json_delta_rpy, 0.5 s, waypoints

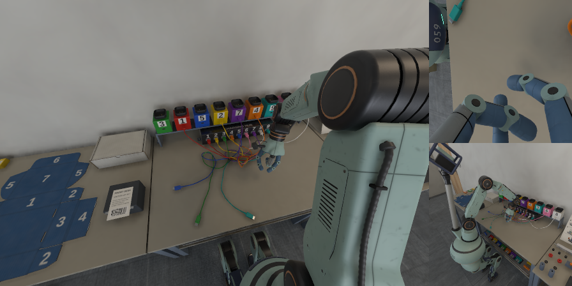R 327 -106 92, -37 24 -90, 77 -46 -44, 26, tips 0 28 102, 15 9 147, -15 9 147. Base. Camera 60 192 644, 64 -16 -75, -24 -97 0

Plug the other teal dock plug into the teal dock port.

{"arm": {"position": {"x": -50.1, "y": 64.0, "z": -7.9}, "rotation": {"roll": -0.1, "pitch": 0.8, "yaw": 45.4}, "grip": 0.19, "index": {"index_x": 0.2, "index_y": 0.4, "index_z": 0.2}, "middle": {"middle_x": -0.3, "middle_y": 0.1, "middle_z": -0.1}}, "base": {"forward": -0.1, "left": 0.0, "turn_left": 0.0}}
